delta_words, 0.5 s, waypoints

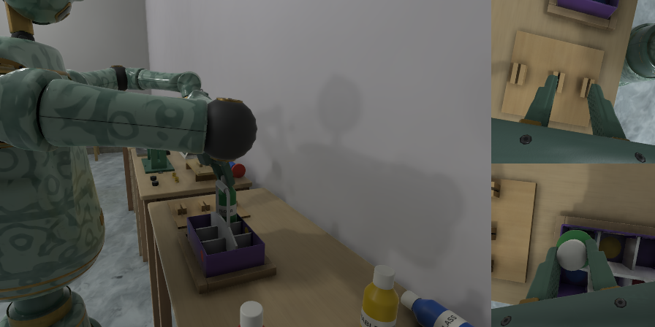R -52 254 783, 29 92 27, 67 0 -74, 30. L -159 193 985, 15 91 -38, -93 -1 -38, 36. Base. Camera 438, 0 26 97, 100 -1 0

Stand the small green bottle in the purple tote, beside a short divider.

R left 1 down 32 near 1 tipaway 0 close 6 L right 0 B500500500
